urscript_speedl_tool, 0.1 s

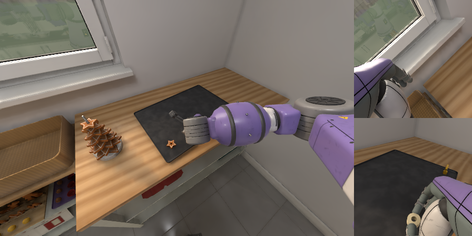R 53 431 339, -31 91 27, 66 0 75, 8, tips 18 30 107, 18 62 108, 6 44 69, -10 40 61. L -491 162 239, 0 100 0, 29 0 -96, 96, tips 15 12 123, 21 -106 124, 4 -106 125, -13 -107 122. Base. Camera 507, 0 73 68, 100 0 0

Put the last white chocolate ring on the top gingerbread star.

speedl(in_tool([0.166, -0.143, -0.039, 0.29, -0.06, -0.51]), a=5) # right
rq_move(242) # right
set_thumb([0.000, 0.000, 0.000]) # right
set_index([0.000, 0.000, 0.000]) # right
set_middle([0.000, 0.000, -0.016]) # right
set_ring([0.000, 0.010, -0.014]) # right
speedl(in_tool([0.000, 0.000, 0.000, 0.00, 0.00, 0.00]), a=5) # left
rq_move(0) # left
set_thumb([0.000, 0.000, 0.000]) # left
set_index([0.000, 0.000, 0.000]) # left
set_middle([0.000, 0.000, 0.000]) # left
set_ring([0.000, 0.000, 0.000]) # left
set_base([0.000, 0.000, 0.00])
